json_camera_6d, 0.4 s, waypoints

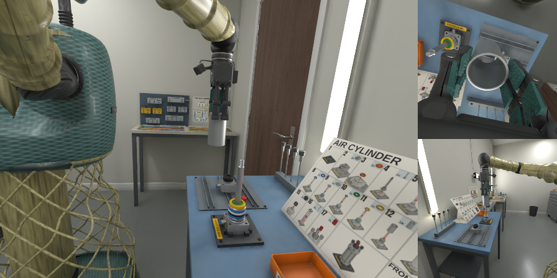R 30 -81 599, -6 97 23, -13 -23 96, 53. Base. Camera 376, 6 -97 -22
{"arm": {"position": [0.030, -0.081, 0.599], "rotation": [-0.990, -0.027, -0.138, -0.128, -0.231, 0.964], "gripper": 0.053}, "base": [0.000, 0.000, 0.000]}

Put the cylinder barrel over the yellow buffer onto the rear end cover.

{"arm": {"position": [0.073, -0.079, 0.517], "rotation": [-0.990, -0.027, -0.138, -0.128, -0.229, 0.965], "gripper": 0.044}, "base": [0.000, 0.000, 0.000]}
